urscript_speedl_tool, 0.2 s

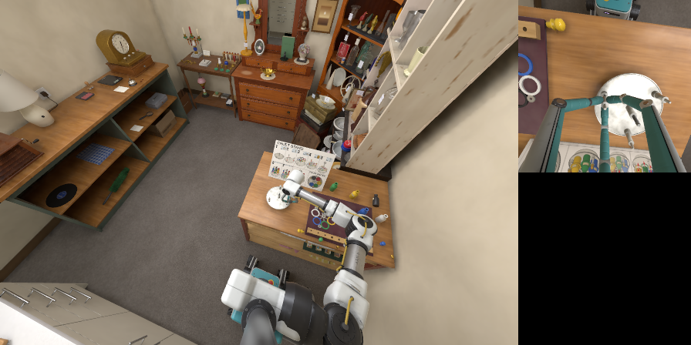R 193 1087 481, 0 100 0, -75 0 67, 7, tips 0 -9 198, 8 5 199, -9 5 199. Base. Camera 1971, 0 84 55, 100 0 0

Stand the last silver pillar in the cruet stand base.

speedl(in_tool([-0.002, 0.001, -0.001, -0.01, -0.01, 0.00]), a=5)
rq_move(235)
set_thumb([0.000, 0.000, 0.000])
set_index([0.000, 0.000, 0.000])
set_middle([0.000, 0.000, 0.000])
set_base([0.000, 0.000, 0.00])
